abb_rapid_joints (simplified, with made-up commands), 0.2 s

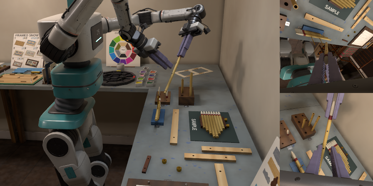R joints 141 2 -127 124 -121 43 91, 453 58 264, 66 31 -68, 66 -68 33, 24. L joints 95 30 -86 51 -46 102 -119, 518 138 297, -36 -60 -72, 59 -74 32, 10. Torso joints 395. Base. Camera 447 -1201 628, -9 92 -37, 100 9 -3
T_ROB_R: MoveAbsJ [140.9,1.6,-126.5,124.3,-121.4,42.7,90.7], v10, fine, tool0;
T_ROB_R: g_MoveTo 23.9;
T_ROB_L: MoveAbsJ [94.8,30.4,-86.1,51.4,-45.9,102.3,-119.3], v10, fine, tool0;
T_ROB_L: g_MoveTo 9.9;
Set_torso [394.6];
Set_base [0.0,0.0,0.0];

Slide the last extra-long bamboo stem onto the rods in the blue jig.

T_ROB_R: MoveAbsJ [137.2,0.1,-127.7,121.5,-125.6,43.9,93.4], v150, fine, tool0;
T_ROB_L: MoveAbsJ [92.4,31.6,-85.1,54.2,-43.7,99.0,-116.6], v100, fine, tool0;
T_ROB_L: g_MoveTo 0.0;
Set_base [0.1,0.0,0.0];
